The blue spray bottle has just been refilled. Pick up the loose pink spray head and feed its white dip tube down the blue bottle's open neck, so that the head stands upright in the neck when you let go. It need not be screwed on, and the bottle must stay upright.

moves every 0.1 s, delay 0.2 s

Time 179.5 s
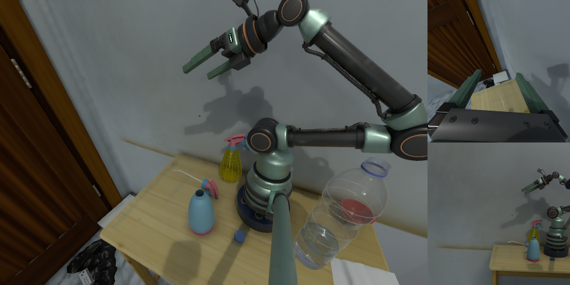C535 R488524367426551544564533569080

hold
R500502499498501500500
R500506498494503500497
R501513497487506500500
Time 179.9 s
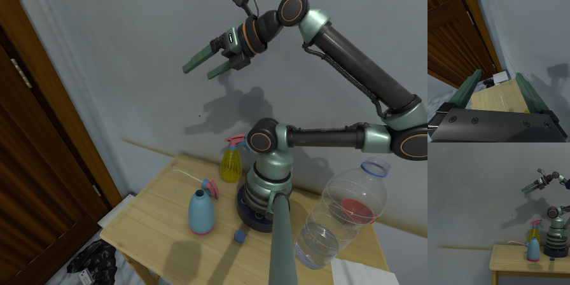C535 R488525367426552544564534569080

R501521495480510499493
R501529492472515498500
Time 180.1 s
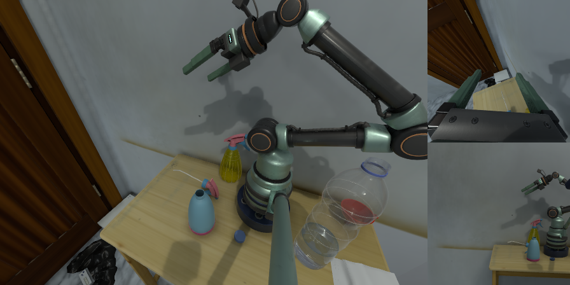C535 R488527366428555542567539563077

R502536490466521497496
R503540489464525496500
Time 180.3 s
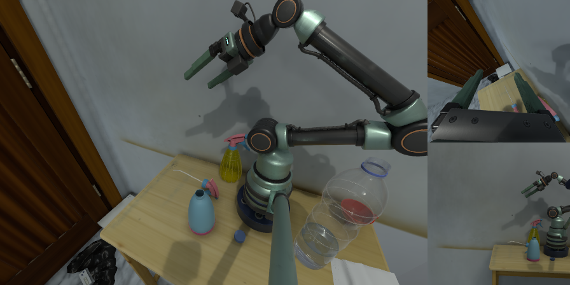C535 R488533365433564537573549548073

R503541488464529494496
R504541488466532492500
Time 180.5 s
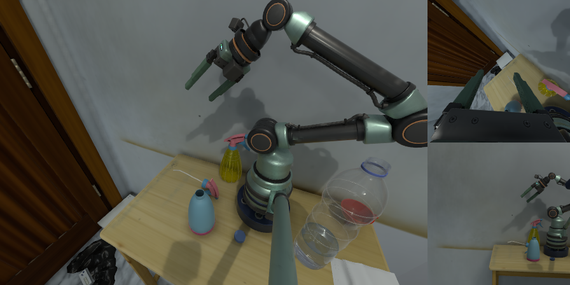C535 R489541362441574531580556520069

R504540488470533490496
R504540488472535489500
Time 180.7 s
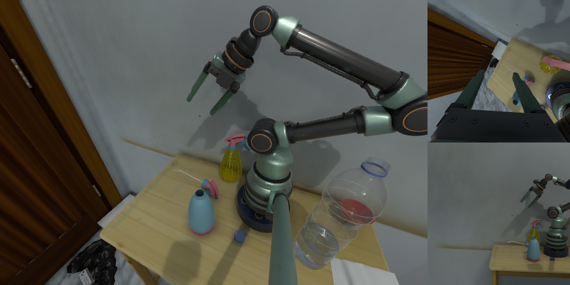C535 R490550360451584523584552487065

R504541488475537487496
R505540488479538485500
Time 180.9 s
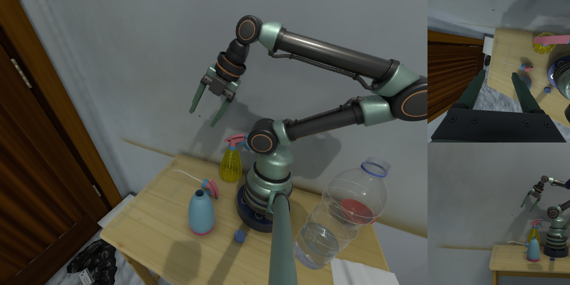C535 R491558357464592516581540457061

R505539488482539483496
R505539488486541482500
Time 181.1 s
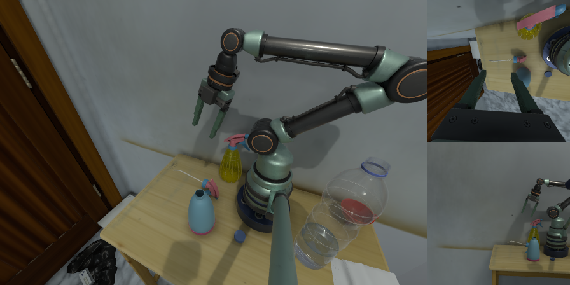C535 R492567355477597509569523431057

R504539488490541481497
R504539488494541479500
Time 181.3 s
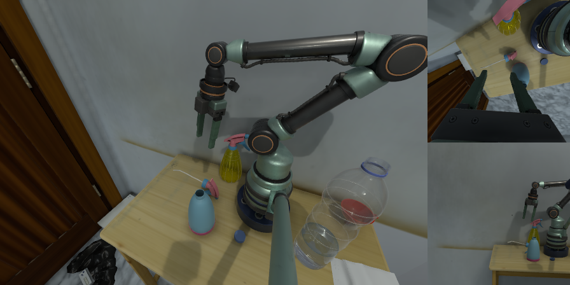C535 R493575353492600503548506412053

R505539489498540478496
R506540490502539478500
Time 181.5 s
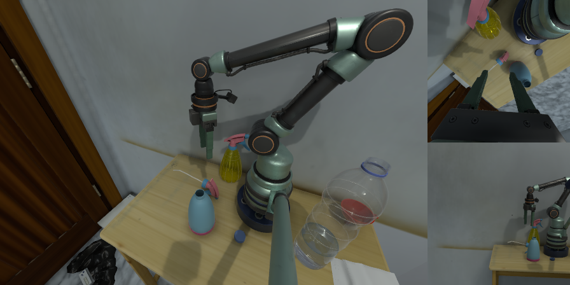C535 R494583350508600498520496402050

R507541491505537478500
R508540493506530482500
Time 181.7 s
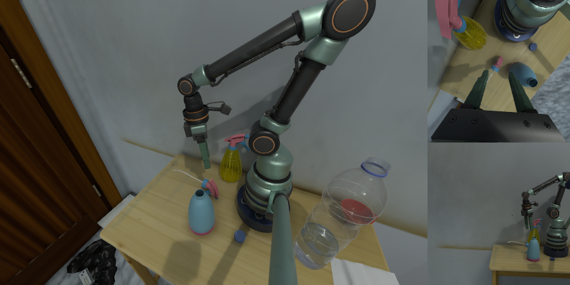C535 R495592347523597494492496400046

R508536496505518489500
R506528498503509495500
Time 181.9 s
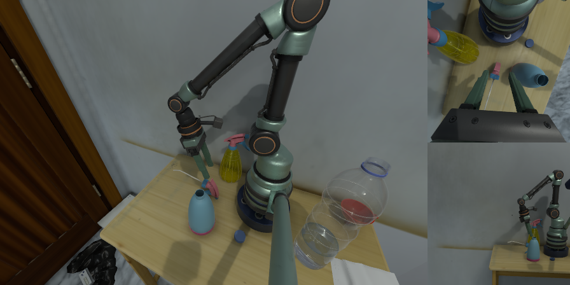C535 R497600346536593492469503405046

R504518499
R503509500
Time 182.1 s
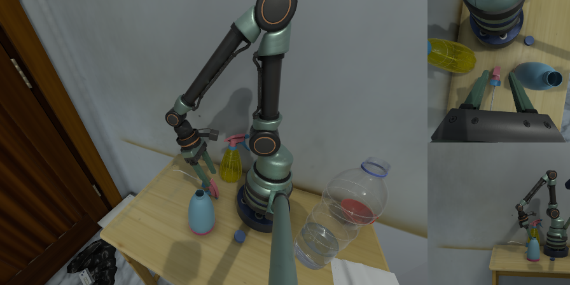C535 R498607345540591491463507408046

R501504500
R500501500500500500500
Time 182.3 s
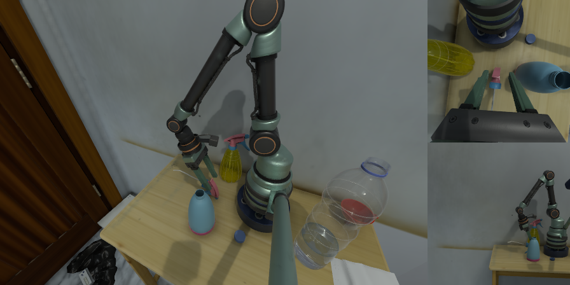C535 R499609345540591491462508408046

hold
hold
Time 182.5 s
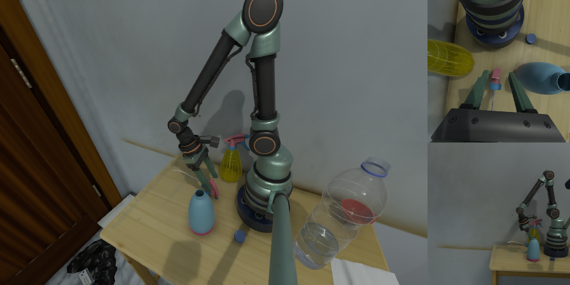C535 R499609345540591491462508408046

R502504500
R503509500
R506516501499500500500
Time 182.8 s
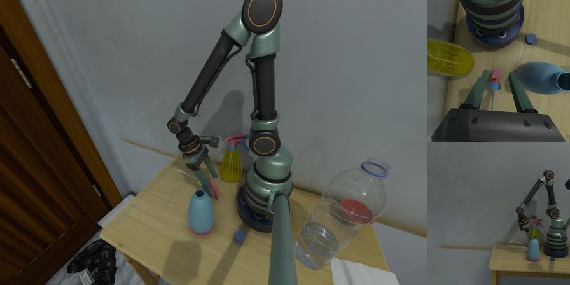C535 R499609345540591491462508408046

R508522501
R509526500
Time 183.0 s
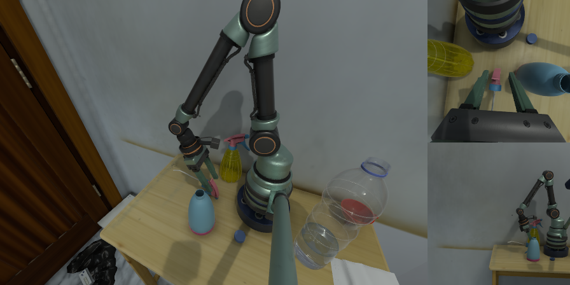C535 R500612345540591491462507408046

R509527499
R507523499
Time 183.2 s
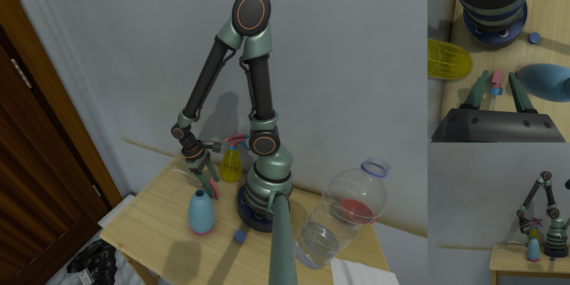C535 R502617345540591490462507408046

R505518499
R503512499
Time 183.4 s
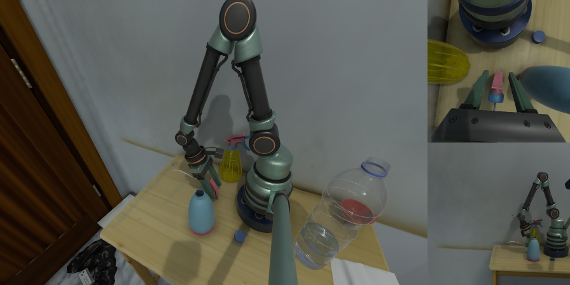C535 R503622345540591490462507408046

R501507499
hold
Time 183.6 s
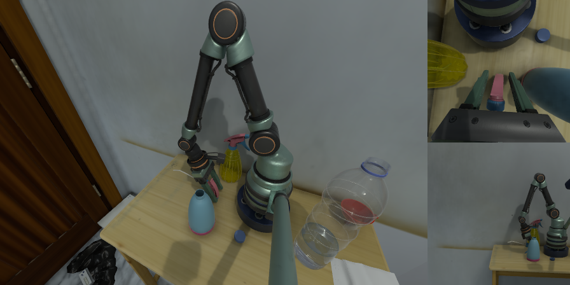C535 R504626345540591490462506408046

hold
hold
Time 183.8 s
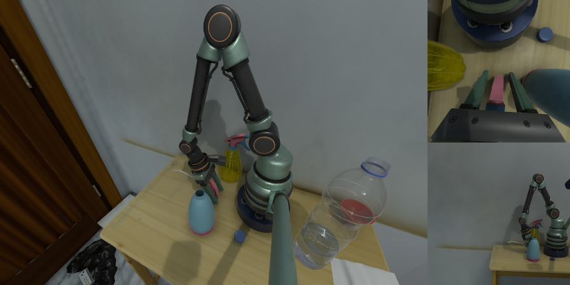C535 R504627345540591490462507408046

R501500500500500500460
R501500500500500500460
R500500500500500500460
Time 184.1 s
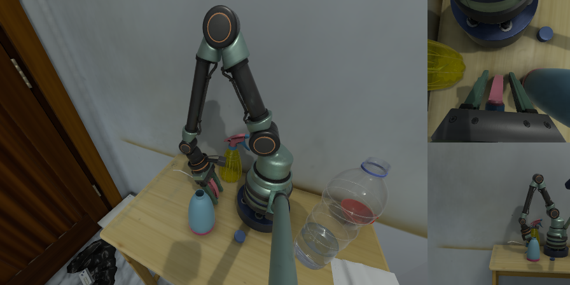C535 R504627345540591490462507408046

R499500500500500500460
R500500500500500500482
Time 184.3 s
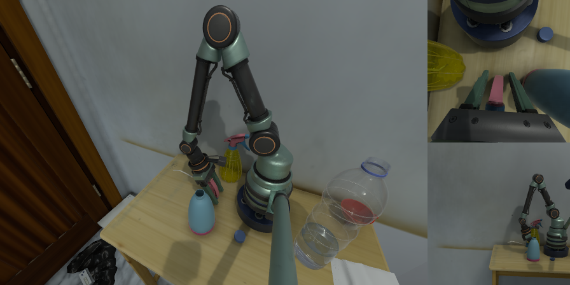C535 R505627345540591490462507408029

hold
hold
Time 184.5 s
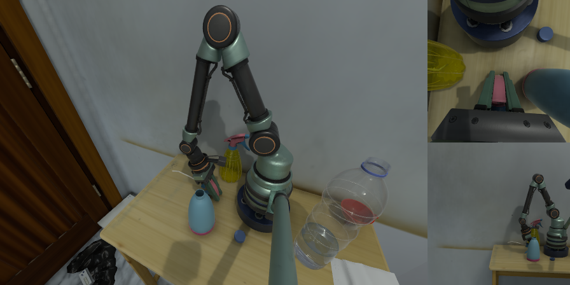C535 R505627345540591490462507408018

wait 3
R500495500
R499489500499499499500
R491484501499498498500
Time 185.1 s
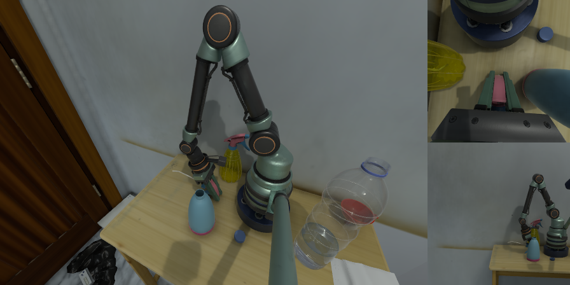C535 R505627345540591490462507408018

R481482502499497498500
R466486503499495499500
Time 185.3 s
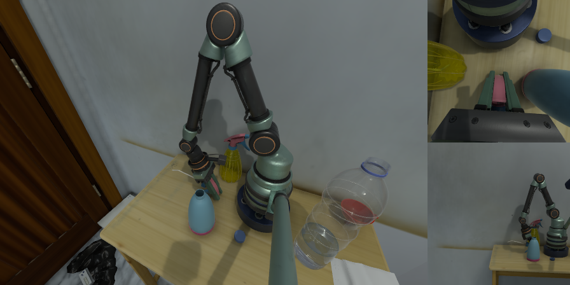C535 R504624345540591490463506407018

R453492505498494500500
R445496506498493501500
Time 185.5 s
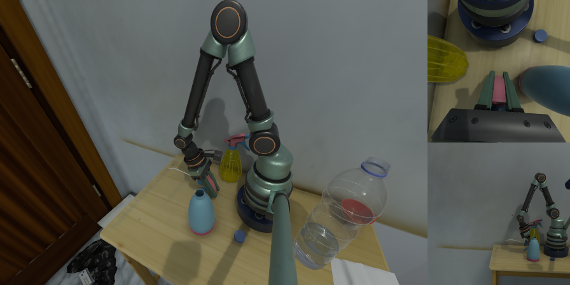C535 R499620345542590490465506406018

R443498506498493502500
R441499506498493503500
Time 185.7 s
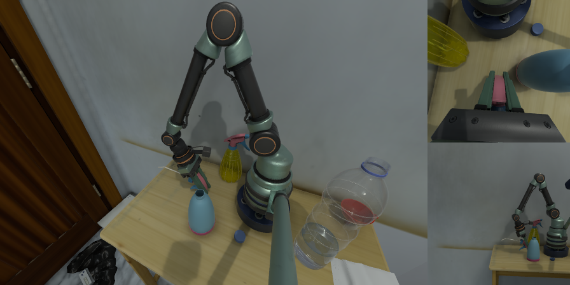C535 R488619346543590491470505405018

R441499506498494503500
R443500506499495502500
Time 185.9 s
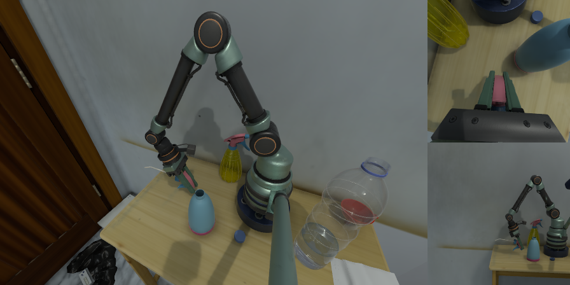C535 R476618347542590492475503403018

R448502505499495502500
R460508504499496502500
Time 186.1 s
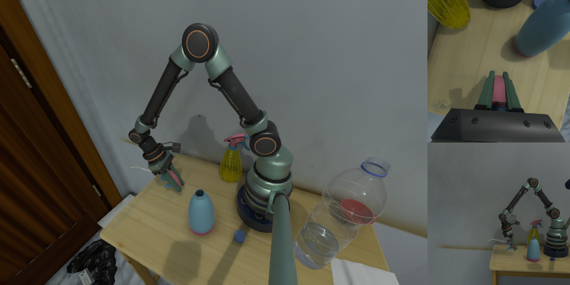C535 R464618349541591493479502402018

R474513503
R487513502500499501500
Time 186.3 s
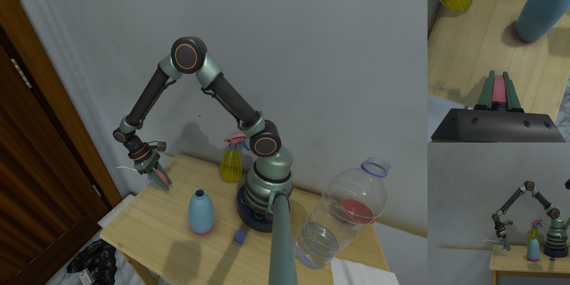C535 R453619350541591493483501402018

R495509501
R499505500
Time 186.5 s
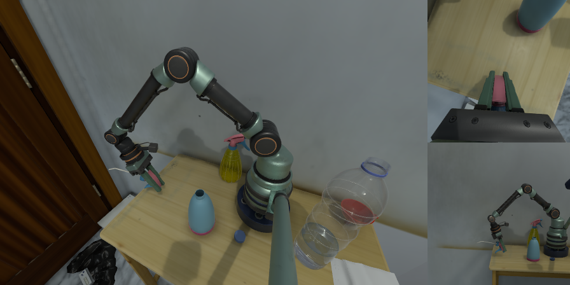C535 R449622350540591493483500401018

hold
hold
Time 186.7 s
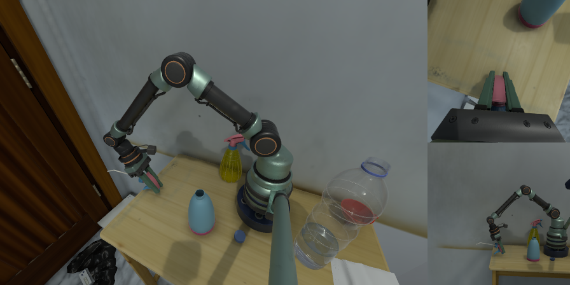C535 R448623350540592494484500401018

hold
R500503501
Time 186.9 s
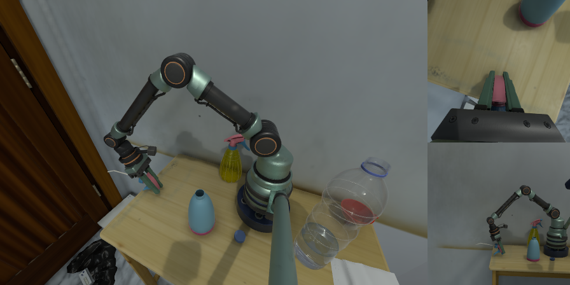C535 R448624350540592494484500401018

R501506501500499500500
R501507500
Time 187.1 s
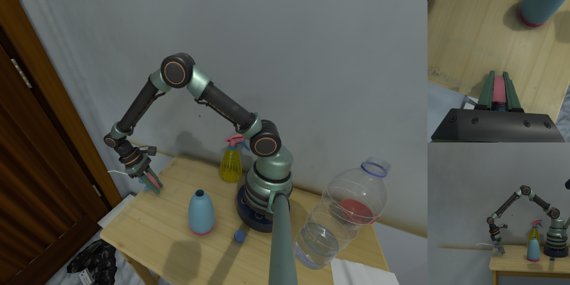C535 R448624350540592494484500401018

R500506500500499500522
R500504500
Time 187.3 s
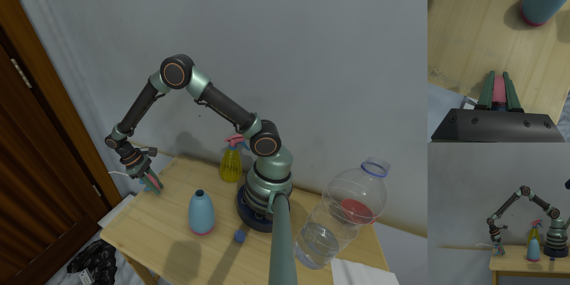C535 R449626351540592494484500401018

hold
hold
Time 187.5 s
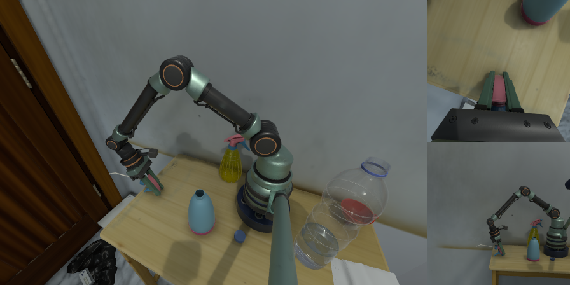C535 R449627351540592494485500401040

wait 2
R498500500501500504500
R497501500502500510500
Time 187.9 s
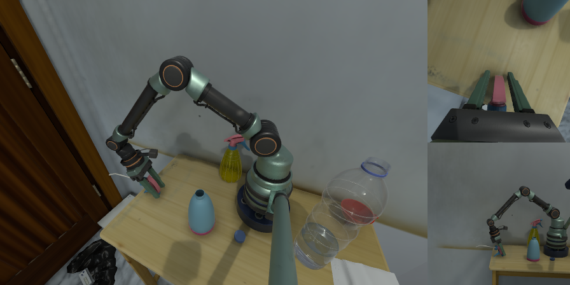C535 R449627351540592494485500401040

R494501501503500520500
R492501501504500529500
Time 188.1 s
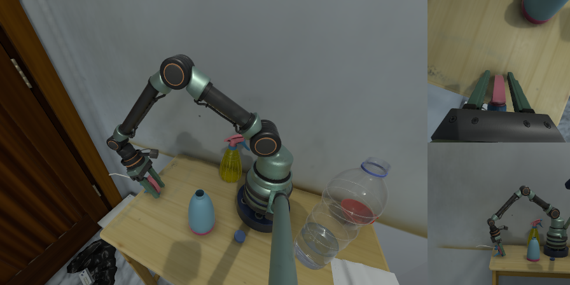C535 R448627351534594495485500401040

R490501502505501533500
R489501502505501534500
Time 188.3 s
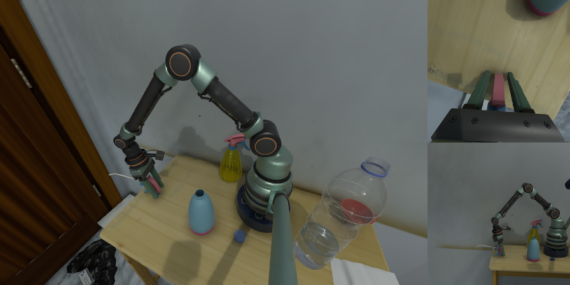C535 R447627351514599498485500401040

R490500502505501534500
R491499501505500533500
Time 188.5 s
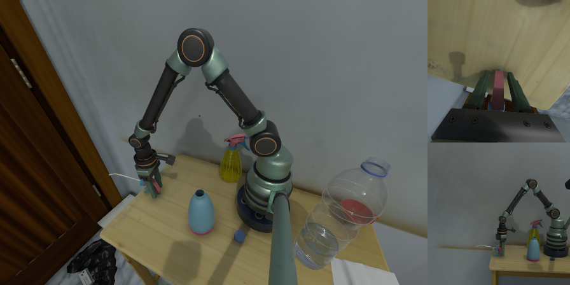C535 R444628351490599502484500401040

R491498501505500531500
R491497501505500530500
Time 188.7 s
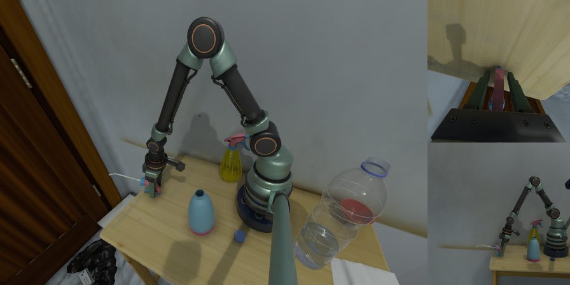C535 R443628351467594505484500401040

R492496501504500529500
R494495501504500526500
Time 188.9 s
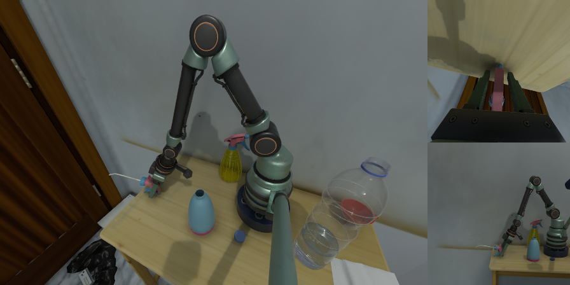C535 R441627352447584509484500401040

R495495501503500520500
R496497501502500512500
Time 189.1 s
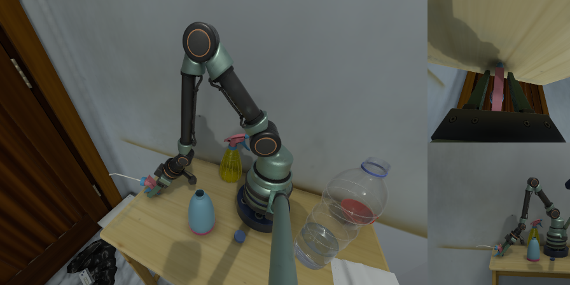C535 R440626352432572511484500401040

R498498501501500506500
R499499500
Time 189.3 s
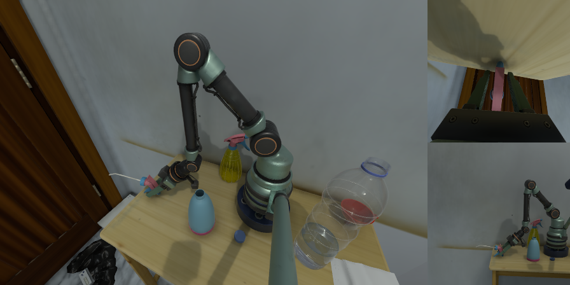C535 R439626352425565512484500401040

R500500500500500501500
hold
